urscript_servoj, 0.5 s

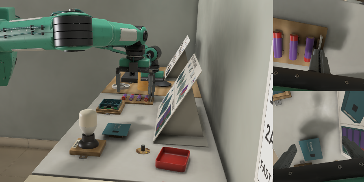R joints 101 50 -102 101 -84 85 -17, 594 -274 152, 0 0 -100, 92 -39 0, 110. L joints 85 2 -98 40 -87 80 -75, 776 40 37, 1 1 -100, 92 -39 0, 2. Torso joints 589. Camera 265 -1423 460, 27 93 -25, 96 -28 2
servoj([1.7551, 0.8716, -1.7833, 1.7672, -1.4726, 1.4791, -0.2935]) # right
rq_move(0) # right
servoj([1.4777, 0.0400, -1.7169, 0.6919, -1.5268, 1.3992, -1.3136]) # left
rq_move(251) # left
set_torso([0.589])

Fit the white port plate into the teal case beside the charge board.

servoj([1.5100, 0.0560, -1.7080, 0.7299, -1.5185, 1.4275, -1.2942]) # left
rq_move(254) # left
